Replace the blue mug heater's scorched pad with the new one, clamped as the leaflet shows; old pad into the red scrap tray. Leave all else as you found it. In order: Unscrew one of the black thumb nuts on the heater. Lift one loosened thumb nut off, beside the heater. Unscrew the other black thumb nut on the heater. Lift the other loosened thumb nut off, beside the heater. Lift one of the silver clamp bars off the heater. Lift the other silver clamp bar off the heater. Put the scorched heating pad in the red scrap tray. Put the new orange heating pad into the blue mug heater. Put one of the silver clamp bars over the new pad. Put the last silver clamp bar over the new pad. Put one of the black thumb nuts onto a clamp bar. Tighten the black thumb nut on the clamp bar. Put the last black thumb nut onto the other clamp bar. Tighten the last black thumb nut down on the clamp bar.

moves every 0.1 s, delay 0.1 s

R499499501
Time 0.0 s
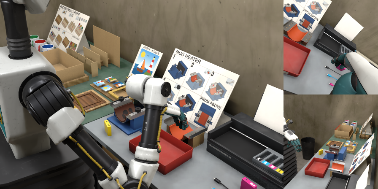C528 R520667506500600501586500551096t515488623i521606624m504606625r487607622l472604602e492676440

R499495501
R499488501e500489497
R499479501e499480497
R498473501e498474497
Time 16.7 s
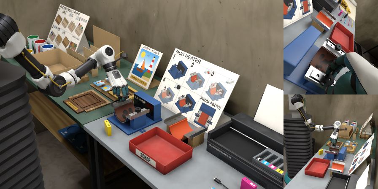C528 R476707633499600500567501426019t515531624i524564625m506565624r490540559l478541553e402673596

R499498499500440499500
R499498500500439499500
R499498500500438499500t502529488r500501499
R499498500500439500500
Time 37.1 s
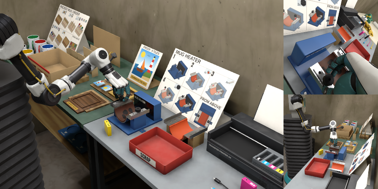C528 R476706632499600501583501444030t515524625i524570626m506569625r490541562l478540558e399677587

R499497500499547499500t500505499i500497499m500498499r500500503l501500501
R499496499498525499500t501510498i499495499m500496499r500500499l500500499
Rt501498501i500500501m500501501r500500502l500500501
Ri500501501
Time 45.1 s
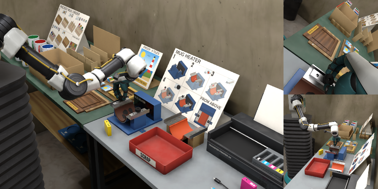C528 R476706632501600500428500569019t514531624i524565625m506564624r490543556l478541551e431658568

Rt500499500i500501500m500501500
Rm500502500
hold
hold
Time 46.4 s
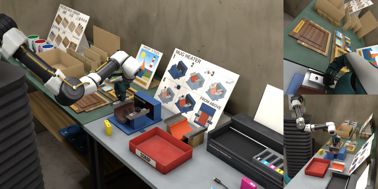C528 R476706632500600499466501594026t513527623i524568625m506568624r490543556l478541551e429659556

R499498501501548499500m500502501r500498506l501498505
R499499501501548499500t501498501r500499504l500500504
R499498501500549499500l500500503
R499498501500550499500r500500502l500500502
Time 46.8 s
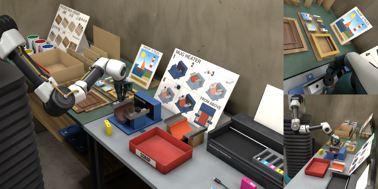C528 R476706632499600500532500595029t514525624i524569625m506569625r490541561l479539555e420664546

R499498501499552499500
R500499501499556499500r500500502l500500502
R500499501499559499500r500500502
R499499501499560499500r500500502l500500502
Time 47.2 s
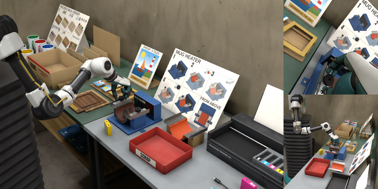C528 R476706632499600501587501549030t514524624i524569625m506569625r490541563l478539557e406676559

R499499500499561500500r500500502
R499498500499560500500
R500498500498560500500t501502500i500499500m500498500r500499501l501500501
R499498501498560500500t501504500m500499500l501500500
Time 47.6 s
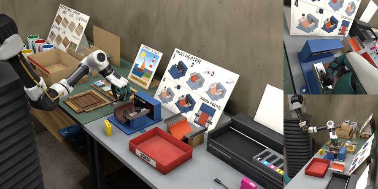C528 R476706632499600502595501469030t514524624i524569625m506569625r490541565l478539559e398678582

R499498501498560500500t500501500i500500501
R499497500498544499500t500505499i500498500m500498499
R499496499498522500500t500500501i500499500m500499500
Rt500505499i500497499m500498499
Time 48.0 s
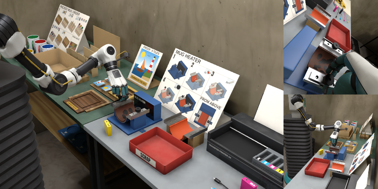C528 R476706633500600500547500412027t515527624i524569626m506568625r490540566l479539559e405669601

Rt501512497i499494499m500495499r500500497l500500498
Rt502521493i499490497m500490497
R499498500500499499500r500500497l501500497
R499498500500484499500t502520494i499490498r500500497
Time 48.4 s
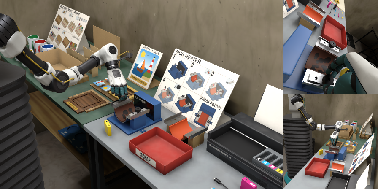C528 R476706632500600500543500410020t515530624i524566625m506564624r490540564l479539558e406668602

R499498500501464500500r500500497l501500498
R499498499501450500500t502519494i498491498r500500497l500500498
R499498499500445500500r500500497l500500498
R500498499500445500500
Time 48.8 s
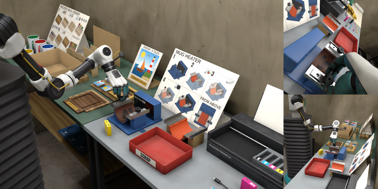C528 R476706632500600500576501435019t515531624i524565625m506564624r490540560l479539555e401674593

R500498500500445500500r500501498l500501498
R499498500500444500500
R499498500501444500500
R499498501501445500500r499501498l500501498
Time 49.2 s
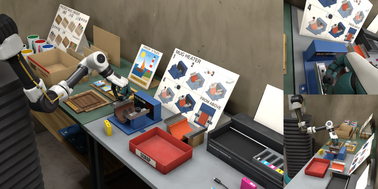C528 R476706632500600499600500506019t516530624i523565625m506564624r491541558l479540553e399679573

R499498501501444500500
R499498501501445500500
R499499501501447501500t501519494i499490497r500502499
R499499501500449501500
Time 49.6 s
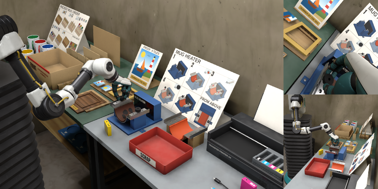C528 R476706632501600499567500574019t516530624i523565625m506564624r490541556l478541551e412671551

R498498501500451501500
R498498501500452501500
R499498501500452501500
R499498501501452501500
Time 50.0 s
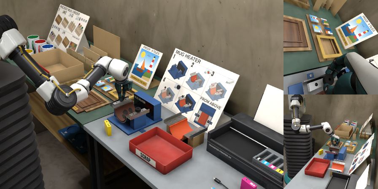C528 R476706632501600499503501600019t515530624i524565625m506564624r490543556l478541551e425661548

R498498501501448501500
R498499500500446500500
R499499501500445500500
R498498501499448500500
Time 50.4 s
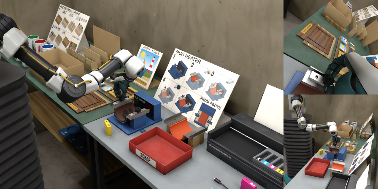C528 R476706632500600500437500578019t514531624i524565625m506564624r490543556l478541551e431658567

R497496500499466500500
R497495500499486500500
hold
hold
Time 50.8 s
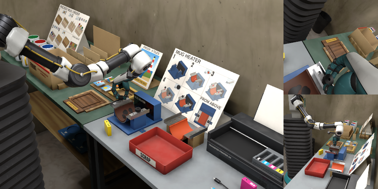C528 R476705632500600501408499538019t515530624i524565625m506564624r490543556l478541551e433654585

hold
R498498500
hold
R498496500499505500500
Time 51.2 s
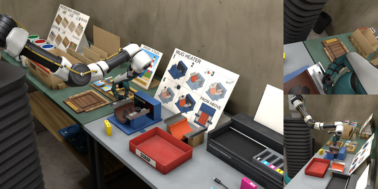C528 R476705632500600500408500538019t515530624i524564625m506564624r490543556l478541551e433654585

R498492500500512500500
R499488500500517499500t503519493
R500487500500519499500
R506490502500519500500
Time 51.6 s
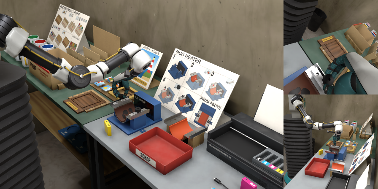C528 R476703633500600500413500550019t515530624i524565625m506564624r490543556l478541551e433655580

R516496505500519500500
R524498507500520500500
R526499508500520500500
R525498508500519500500
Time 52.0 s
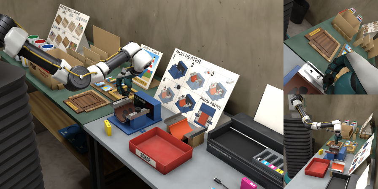C528 R482701634500600500430500571019t516531623i524565625m506564624r490543556l478541551e435653577

R524498508500518499500
R524498508500518499500
R524498508500519499500
R524498509500519499500
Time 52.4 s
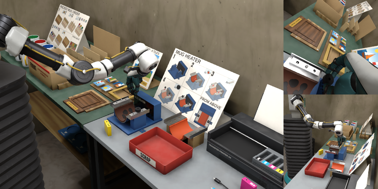C528 R493701638499600500451500587019t516531623i524565625m506564624r490543556l478541551e437649582

R523499508500518499500
R518502506500517499500
R510507503500515499500
R502508501500511499500
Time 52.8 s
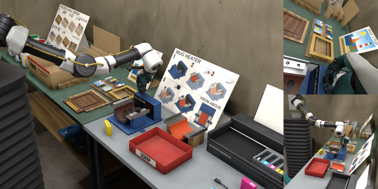C528 R502702641499600500474500597019t516531623i524565625m506564624r490543556l478541551e439644587

R499504499
hold
hold
Rt502517495m500492497
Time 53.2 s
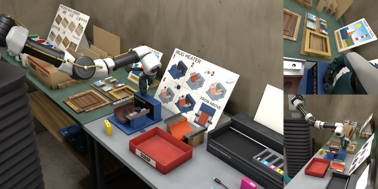C528 R503704641500600500484500599019t516531623i524565625m506564624r490543556l478541551e438646586

Rt502513497i498492498m500494498
Rt500504499i499497499m500498499
Rt500499500i500501500m500501500
Rt500498499i500503500m500504500
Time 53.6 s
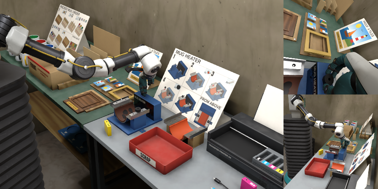C528 R504704641500600500484500599020t516530624i524566625m506564624r490543556l478541551e438646586

Rt500497499i500504500m500504500
Rt500498500
Rt500498500i500501500r500499501l500500501
Rt500498501m500501501r500498504l500499503
Rt500498501
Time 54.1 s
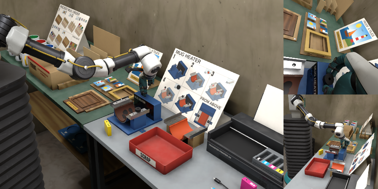C528 R504704641500600500484500599028t515526624i524570625m506568624r490543556l478541551e438646586

Rm500501501r500499507l501498506
Rt500499500r500499505l500500504
Rr500500504l500500502
Rr500500502l500500502
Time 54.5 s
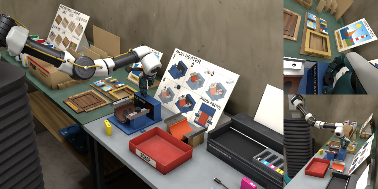C528 R504704641500600500484500599030t515525624i524569625m506569625r490541563l479539557e438646586

Rr500500502l501499503
R497497500
hold
Rr500500501
R498498499
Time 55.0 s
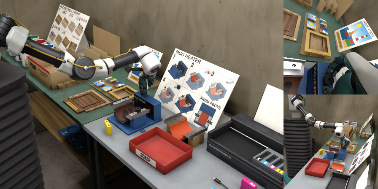C528 R503704641500600500484500599030t515524624i524569625m506569625r490540566l479539560e438647586

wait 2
R498487498500508500500t500496500i500504500m500504500
R498478495500516500500
R495480485500520500500
R493489476500521500500
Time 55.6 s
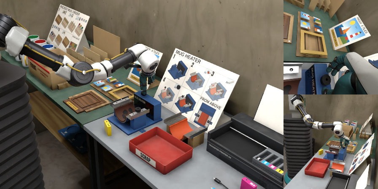C528 R503699640500600500498500600037t515521624i524573625m506573625r490540566l479539560e437650580

R492496470500521500500
R492498469500521500500
R492499470500520500500
R492498470501520500500
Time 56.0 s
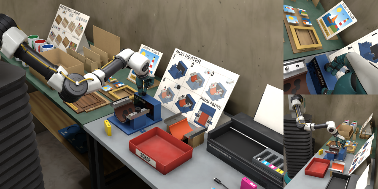C528 R501698628500600499527500596038t515520624i524573625m506573625r490540566l479539560e434654558

R492498469500520500500
R492498469500521500500
R493499470500521500500
R493500471500521501500
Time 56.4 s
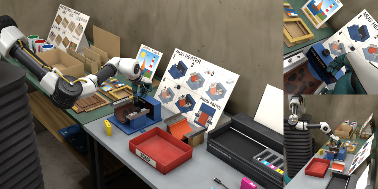C528 R498698616501600500553500585038t515520624i524573625m506573625r490540566l479539560e432648537

R493505477500520501500
R495511483500520500500
R497518491500519500500
R498520497500517500500
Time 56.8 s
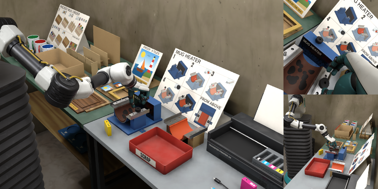C528 R496701607500600500575500566038t515520624i524573625m506573625r490540566l479539560e431639526

R499514500500511500500
R499505501
hold
hold
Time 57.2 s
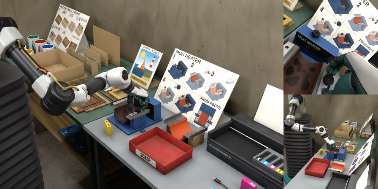C528 R496706606500600500583500556038t515520624i524573625m506573625r490540566l479539560e426649529

hold
hold
hold
R500499502
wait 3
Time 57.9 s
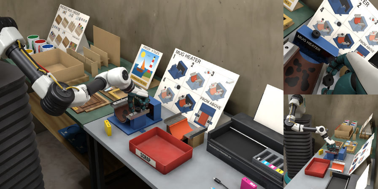C528 R496707606500600500583500556038t515520624i524573625m506573625r490540566l479539560e426650530

R499499500500522500500t500501500m500499500
R499499500500544500500t500508499i499496500m500496499r500500499l500500499
R499498502500557500500t500503500m500497500r499500500
R499498502500559500500t501511498i499495499m500495498r500500499
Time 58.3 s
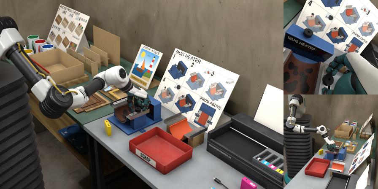C528 R496707606500600500595500531035t515522624i524573625m506572625r490540566l479539560e422657535

R499499502499558500500t500498501i501500500m501500500r500500501
R499499501499558500500t501509498i500495499m500495499r500500499l500500499
R499498501499558500500t500496501i500501501m500501501r500500501l500500501
R499498501499558500500t500500501i500498501m500498501l500500501
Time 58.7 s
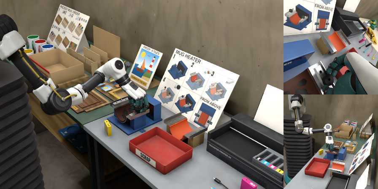C528 R496707606499600501588501453027t515527624i524569625m507569624r490540566l479539559e416670562

R499498501498557500500t501505500i500499500m500499500r500500499l501500500
R499498501498554500500t502520494i499491497m500491497r500500497l501500498
R498497500499536500500t500499500i500499500m500499500r499500500l501500500
Ri500501501m500500501r500500501l500500501
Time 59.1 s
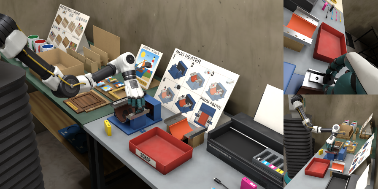C528 R496707607500600501529501404021t515530624i524566625m506567625r490540565l479539559e422664586

Rt500495501
Rt501503499i500498499m500498499
Rt501517496i499491498m499492497r500500498l500501498
Rt503528491i498486496m499487495r500500497l501500497
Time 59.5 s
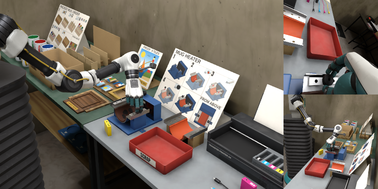C528 R496707606500600500516500401025t515527624i524567626m506566625r490540566l479539560e423662589

Rt503530489i498485495m499487495l501500497
R499498500500497500500i498484495m500487495r500500497l501500497
R499498500500477500500i498483494r500500497
R499499499500456500500l500500498
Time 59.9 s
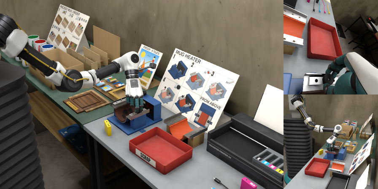C528 R496707607500600500518500402018t515531624i524565625m505564624r490540563l479539556e423662589

R499499499500443499500r500500497l500500498
R500498499500439499500
R500498500500438500500t504529488i497485495r500501497l500501498
R500498500500439500500
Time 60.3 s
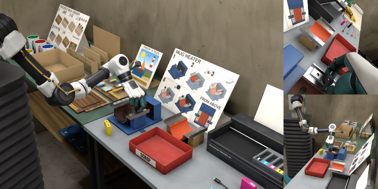C528 R496707606500600500576500435018t515531624i525564625m506563625r490540559l479539554e416670570

R500498501501440500500t504528489i497486495m500488495l500501498
R499499501501439500500t504527489m500489495r500501498
R499499501501441500500t503526490i497487496l500501499
R499499502501443500500m499490496r499501499
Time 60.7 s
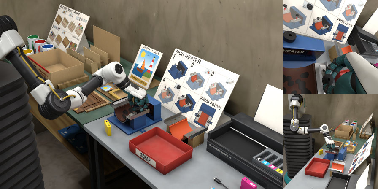C528 R496707606500600499599500514018t515530624i525564625m506563625r490541557l478541552e419662541

R499498502501451500500t503525491r499502499
R499499502501460500500
R499499502500465500500
R499499502500467501500
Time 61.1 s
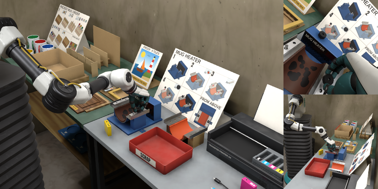C528 R496707606500600500567500574018t515531624i524564625m505563625r490543556l478541551e429644527

R499499501500468501500
R499499501500467500500
R498499501500466500500
R498499501500464500500
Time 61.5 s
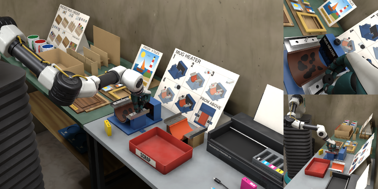C528 R497707606500600499527501596018t515531624i524564625m505563625r490543556l478541551e434640530

R499499501500459500500
R499499501500456500500
R498499501500457500500t502524491m501490496
R498499501500458500500
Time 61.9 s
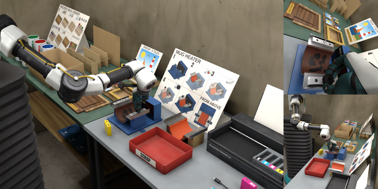C528 R497706606501600500473500596018t516531624i524565625m505563625r490543556l478541551e437645545

R498499501500462501500
R497498501499475501500t502523491
hold
Rm500491496
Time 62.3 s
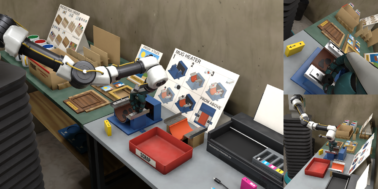C528 R497706607499600501431499572018t515530624i524564625m506563625r490543556l478541551e442644569

Rt502525491
hold
Rt501512496i499494498m500496498
Rt500499500i500501500m500501500
Rt500498500i500503500m500503500
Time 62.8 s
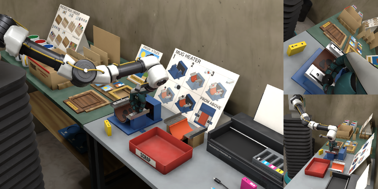C528 R497706607499600500429499571019t515530624i524564625m506563625r490543556l478541551e442644570

Rt500498500
hold
R498499499i500501500m500501500
R499499499500511499500t500497500i500503500m500504500r500499502l501498502
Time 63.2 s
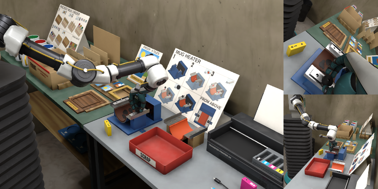C528 R496706607499600500429500571025t515526624i524567625m506566625r490543556l478541551e442644570

R499499499500526499500r500498506l501498506
R498498497500537499500i499502500r500498504
R497497498500542500500t500499500r500497504l500499503
R498497499500544500500r500498503l500500502
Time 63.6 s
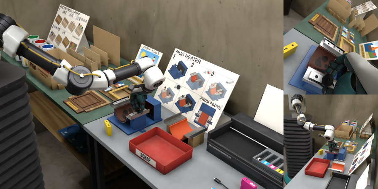C528 R497707607500600499453501588031t515523624i524569625m506569625r490541561l479539556e439647555

R498497500501544500500t500501500r500499503l500500502
R498498501501540499500
R498498501501536499500r500500502l501500502
R499498502501534499500r500500502
